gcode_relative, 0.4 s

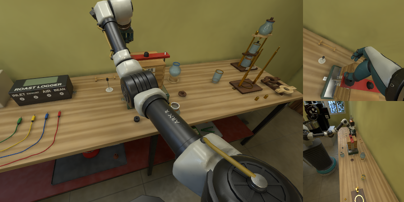R 693 -420 302, 0 -1 -100, 82 -58 0, 52, tips 24 12 125, 24 79 125, 7 79 125, -10 41 66, -21 39 59. Base. Head -42 40. Camera 101 -60 601, 51 -51 -69, -67 -74 6

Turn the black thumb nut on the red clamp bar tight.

G91 G1 X-13.4 Y-14.1 Z0.8 A0.0 B0.0 C0.0 S44.9
M100 (thumb) -4.8 0.9 0.0
